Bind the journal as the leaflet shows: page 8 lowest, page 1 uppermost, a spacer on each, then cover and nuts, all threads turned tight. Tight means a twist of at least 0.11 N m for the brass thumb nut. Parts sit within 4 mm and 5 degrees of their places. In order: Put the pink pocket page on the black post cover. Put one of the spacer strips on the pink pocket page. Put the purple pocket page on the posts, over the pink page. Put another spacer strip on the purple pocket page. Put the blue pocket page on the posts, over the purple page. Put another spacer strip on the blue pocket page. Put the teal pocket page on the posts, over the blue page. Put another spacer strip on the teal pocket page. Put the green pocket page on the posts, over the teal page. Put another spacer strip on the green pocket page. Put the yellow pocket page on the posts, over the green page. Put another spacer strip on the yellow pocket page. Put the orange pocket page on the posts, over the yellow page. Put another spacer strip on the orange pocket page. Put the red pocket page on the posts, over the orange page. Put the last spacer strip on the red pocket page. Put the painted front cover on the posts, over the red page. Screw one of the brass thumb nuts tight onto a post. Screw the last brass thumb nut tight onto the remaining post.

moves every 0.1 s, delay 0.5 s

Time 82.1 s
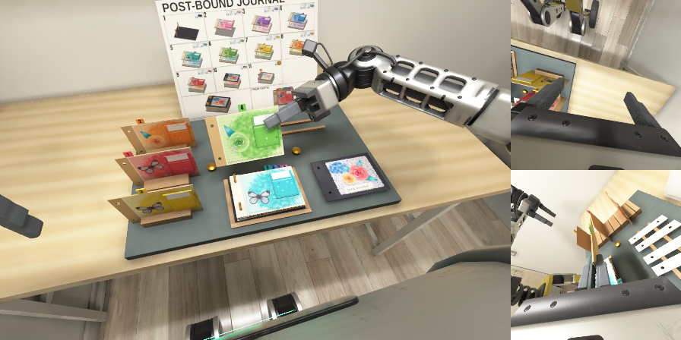C555 R507582333414535463495566575004e600554298 L418568271500600500403500474110e370525219 E485554

R505520492479503493500
R502516496490501496500
R501510498497500499500
R500504500
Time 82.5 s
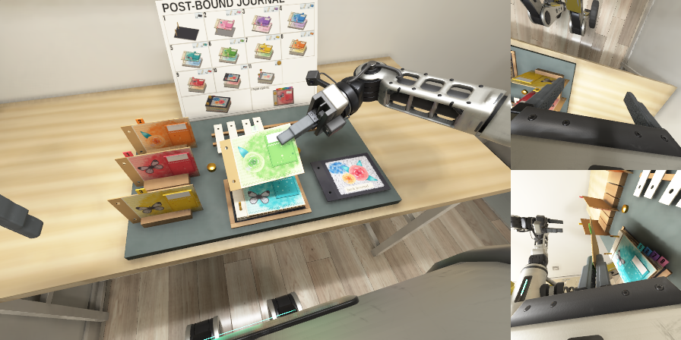C555 R513586324417527451513594531004e602554296 L418568271500600500403500474110e370525219 E485554

R500501500
hold
hold
R500500500
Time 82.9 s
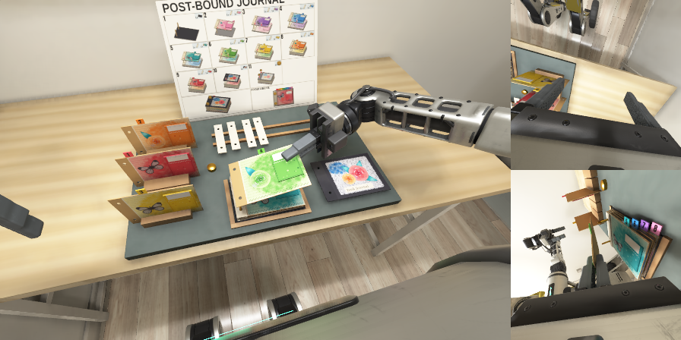C555 R514594321417521448522597505004e601556296 L418568271500600500403500474110e370525219 E485554

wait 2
R499504500e501506500 Le499505501
R499509499
R499510500
R499508501
R500506499
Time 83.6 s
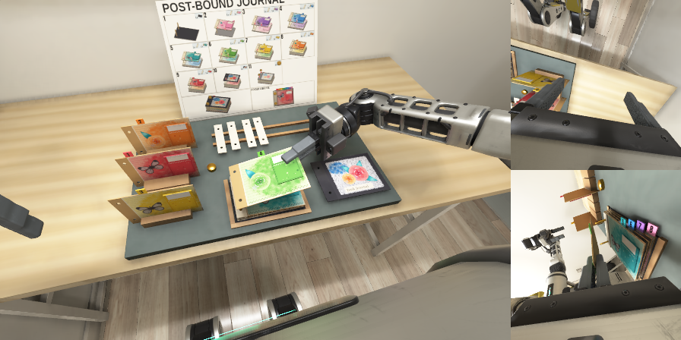C555 R514594321417521448522597505004e601556296 L418568271500600500403500474110e370525219 E485554

R502504498
R502503499
R500503501
R500503501500500499500
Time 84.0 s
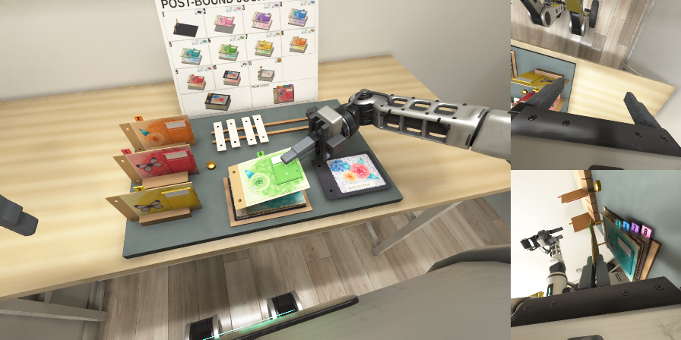C555 R514595321417521448522597505004e600557297 L418566271500600500403500474110e370525219 E485554

hold
hold
R501505499
R502509498
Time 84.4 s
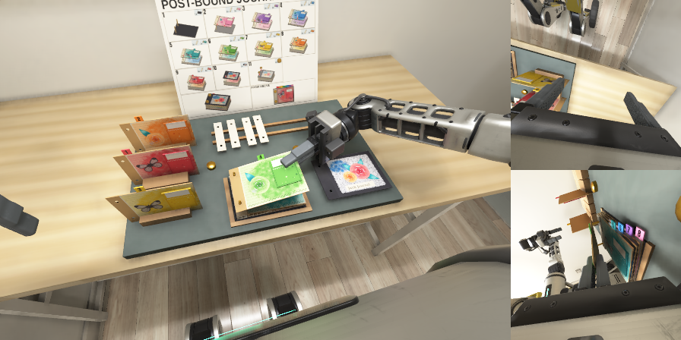C555 R514597321417521448521598505004e600558296 L418566271500600500403500474110e370525219 E485554

R502508498
R501504499500500499530
hold
hold
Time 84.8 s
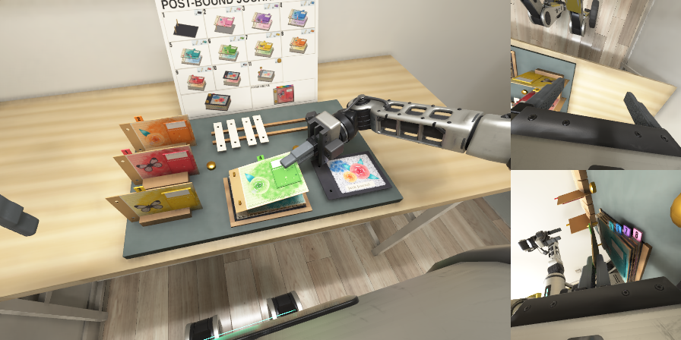C555 R514598321417521448522597505004e600558296 L418566271500600500403500474110e370525219 E485554

hold
R501499501
R507498504
R514498508
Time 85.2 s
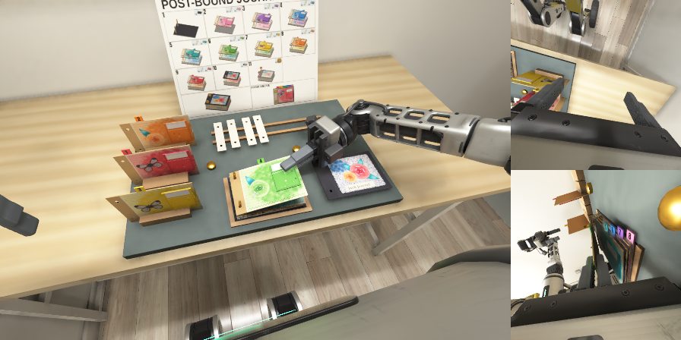C555 R515601320417521449522598505034e600559296 L418566271500600500403500474110e370525219 E485554

R520496513501500497500
R522494517504501493494
R513493522508503483500
R500494526512505473500
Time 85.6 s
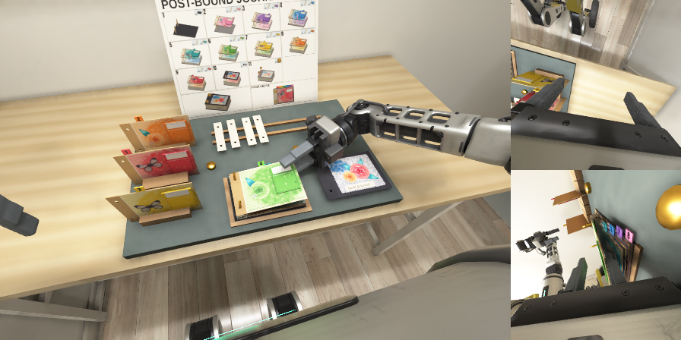C555 R515600320417522448522597505034e600558296 L418566271500600500403500474110e370525219 E485554

R487494532514506468500
R479496537515507466500
R474499541516507465500
R472502542516507465500
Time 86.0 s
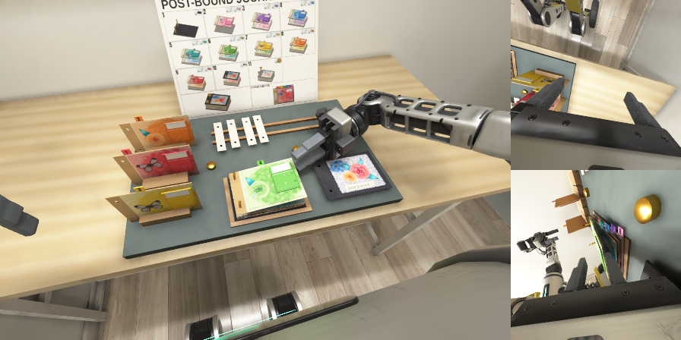C555 R523599327418530451530595508028e602553297 L418566271500600500403500474110e370525219 E485554

R474505541516507465500e444476535
R477509538516507466500e438477530
R482514532514506470500
R488519524510505476500
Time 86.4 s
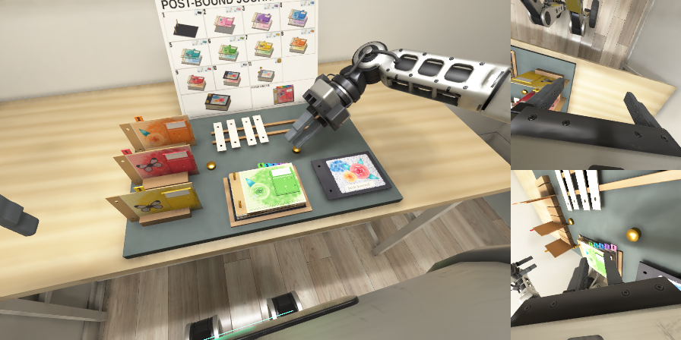C555 R517596341440573468571567521028e594543307 L418566271500600500403500474110e370525219 E485554

R494517514506503486500
R498512506
R501507501501500499500
hold
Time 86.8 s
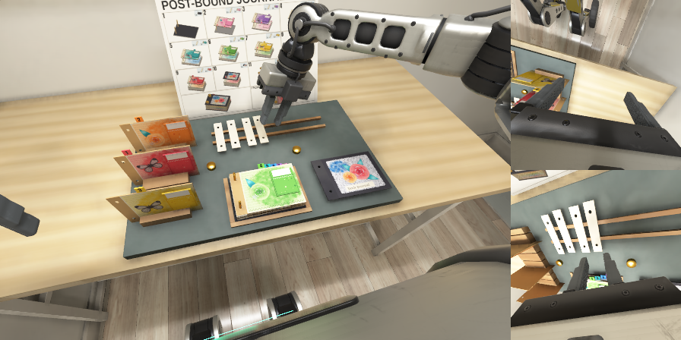C555 R506599358483598492596519523028e570535320 L418567271500600500403500474110e370525219 E485554

hold
hold
R500507500
R499514500
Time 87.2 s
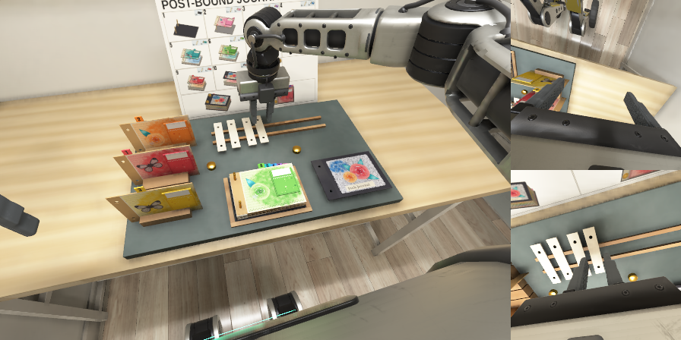C555 R504605364500600500598500520028e561536321 L418566271500600500403500474110e370525219 E485554

R499517499
R499516499
R500510500
hold
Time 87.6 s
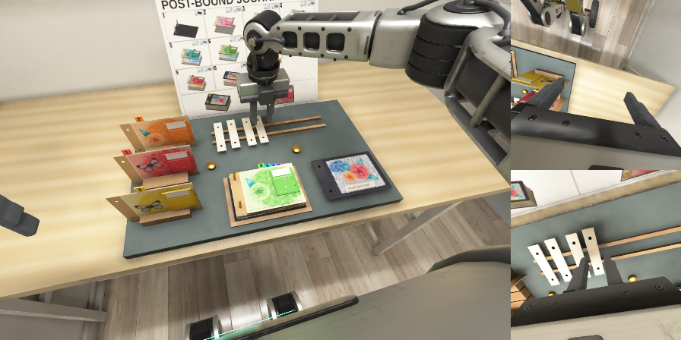C555 R504605364500600500598500520028e561536321 L418566271500600500403500474110e370525219 E485554

R500505501499500500472
hold
hold
hold
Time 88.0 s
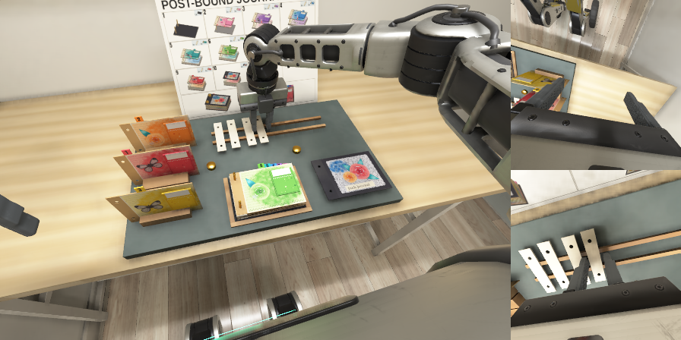C555 R504611363500600500598500520028e559539321 L418566271500600500403500474110e370525219 E485554

R500502498
R499495495
R497484486
R494472475
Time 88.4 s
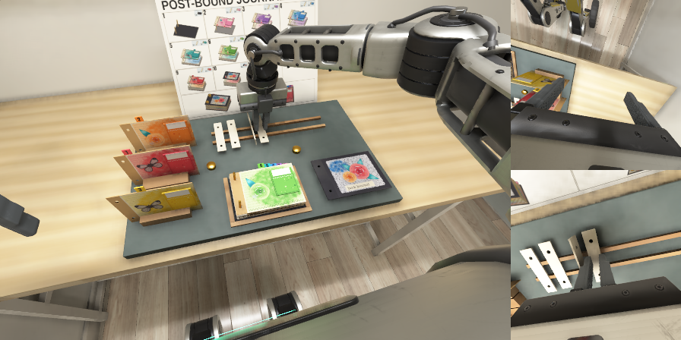C555 R504611364500600500598500520000e559539321 L418566271500600500403500474110e370525219 E485554

R491471463
R489477455
R488484449
R487489446
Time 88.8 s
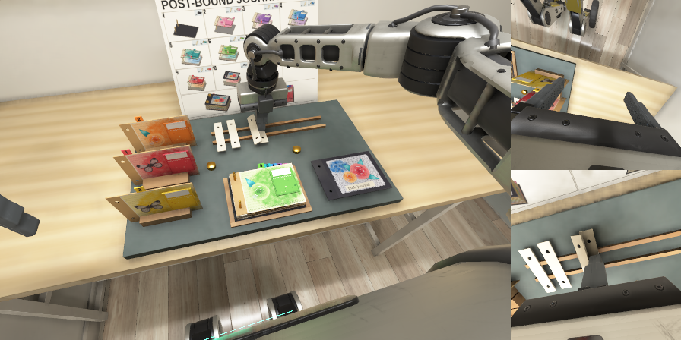C555 R504610362500600499598500520000e561537321 L418566271500600500403500474110e370525219 E485554

R487493446
R486497446
R486502449
R487507456e485503502
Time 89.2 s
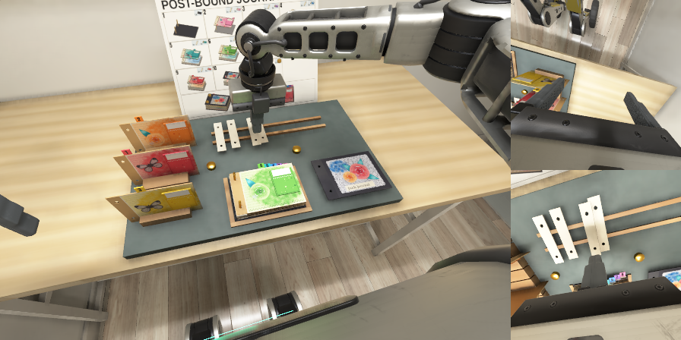C555 R499599345500600500598500520000e567532320 L418566271500600500403500474110e370525219 E485554

R490509468e487501502
R495508483e493502501
R498505494e497503500
Re499502500
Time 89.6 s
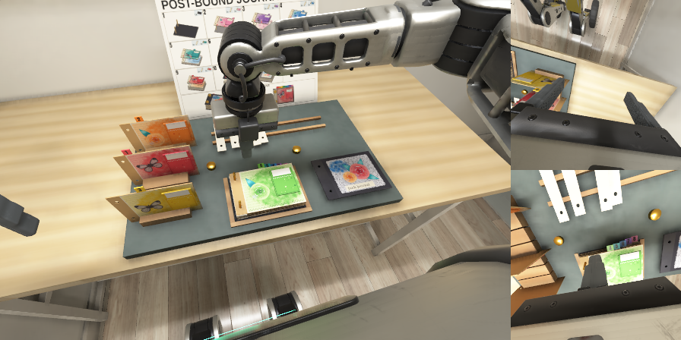C555 R493596322500600500598500520000e564532321 L418566271500600500403500474110e370525219 E485554

hold
hold
hold
hold
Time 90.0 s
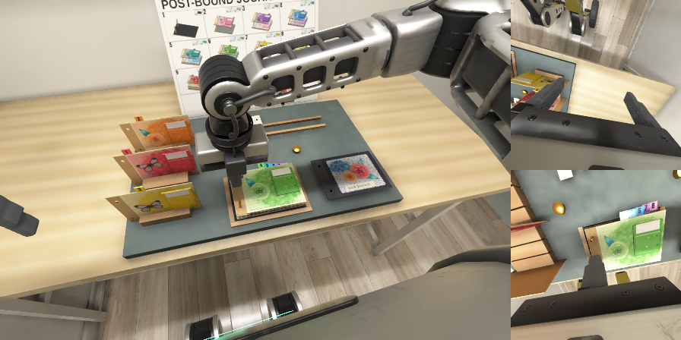C555 R490599311500600500598500520000e560532321 L418566271500600500403500474110e370524219 E485554

R501495510500500500528
R501490522
R500489537
R498491548
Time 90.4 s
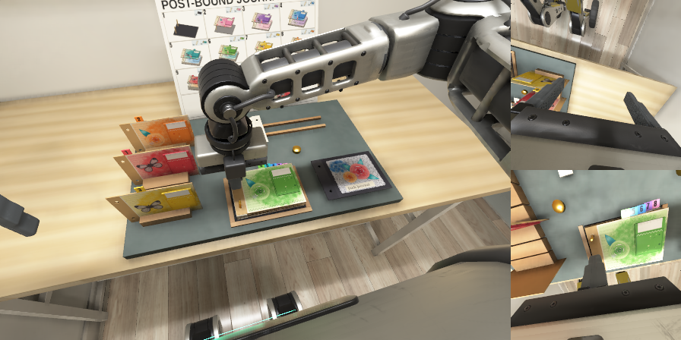C555 R490600311500600500598500520000e560533321 L418566271500600500403500474110e370525219 E485554

R496495555
R494500556501499500500
R492506555
R492512553
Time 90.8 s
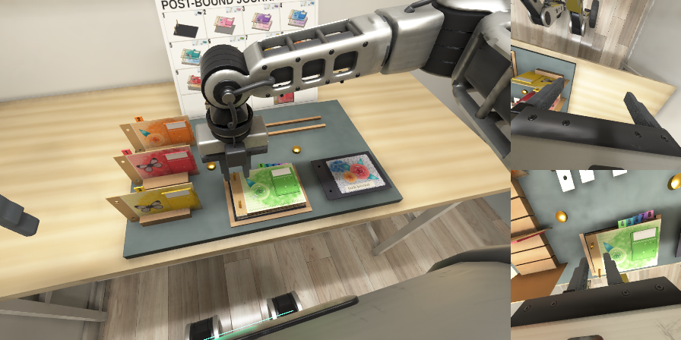C555 R490597319500600499598500520028e561531321 L418566271500600500403500474110e370525219 E485554

R493518545
R494522534
R496518520
R498512508
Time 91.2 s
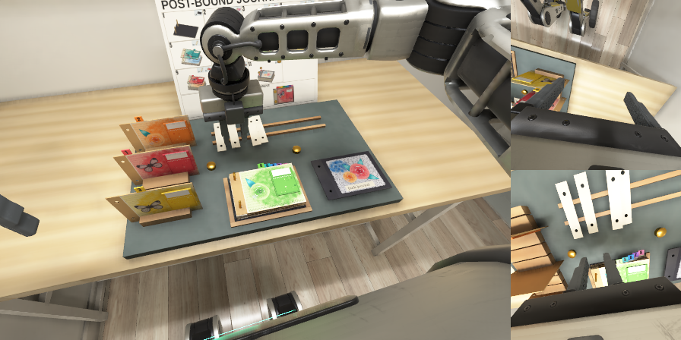C555 R488596343500600500598500521028e556532322 L418566271500600500403500474110e370525219 E485554

hold
R499502500
hold
hold
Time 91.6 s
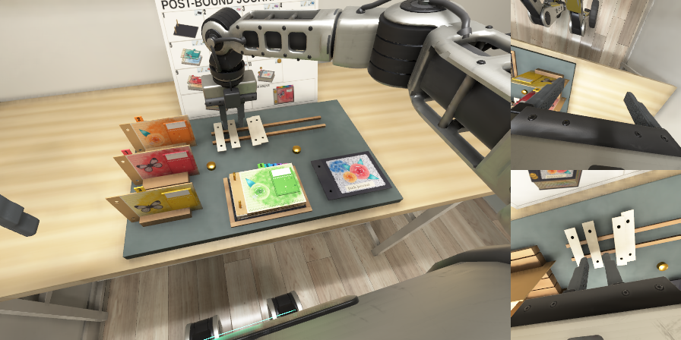C555 R486604358500600499598500521028e546536321 L418566271500600500403500474110e370525219 E485554

R500507500
R499514500
R499517499
R499515500500501500500
R500509500
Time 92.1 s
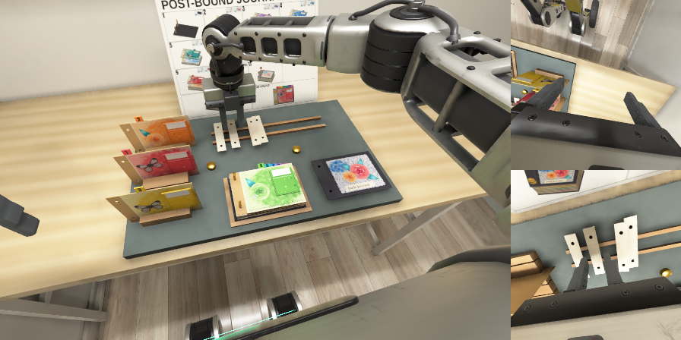C555 R485605359500600500598500521028e546537321 L418566271500600500403500474110e370525219 E485554

R500504500500500500472
R500500500
hold
hold
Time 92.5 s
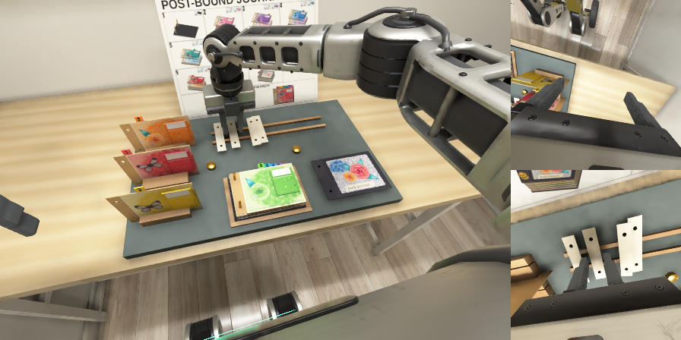C555 R485611359500600500598500521028e544540321 L418566271500600500403500474110e370525219 E485554

R500498500
R501492497
R501483491
R502474478
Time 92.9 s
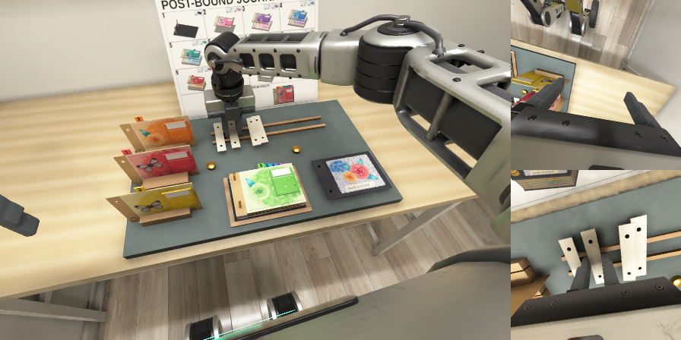C555 R485612359500600500598500520021e544541320 L418566271500600500403500474110e370525219 E485554

R504469463
R506473451
R506481444
R507489441499500499500e516489500
